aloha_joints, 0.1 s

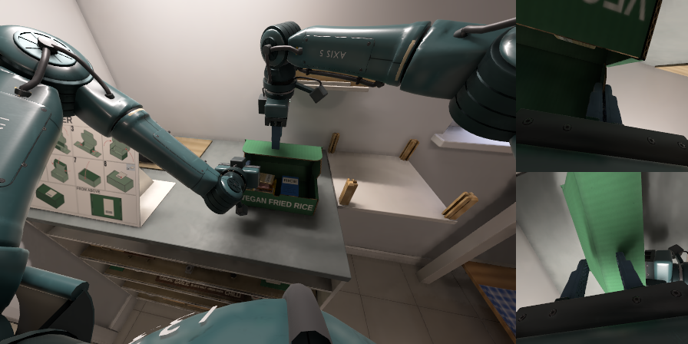R joints 115 -3 -105 58 -68 87 -32, 535 52 218, 15 -1 -99, -99 -1 -15, 43. L joints 116 25 -141 125 -165 77 134, 533 141 119, 94 3 -33, -4 100 -2, 2. Torso joints 392. Base. Head 12 40. Camera 112 17 450, 75 16 -64, 20 -98 0
[2.025, 0.435, -2.453, 2.178, -2.885, 1.346, 2.344, 0.02, 2.001, -0.061, -1.825, 1.005, -1.191, 1.512, -0.563, 0.39, 0.392, 0.000, 0.000, 0.000, 0.203, 0.692]

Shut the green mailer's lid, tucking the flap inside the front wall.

[2.035, 0.438, -2.447, 2.171, -2.856, 1.315, 2.328, 0.00, 1.962, -0.062, -1.845, 1.010, -1.213, 1.475, -0.561, 0.40, 0.392, 0.000, 0.000, 0.000, 0.203, 0.692]
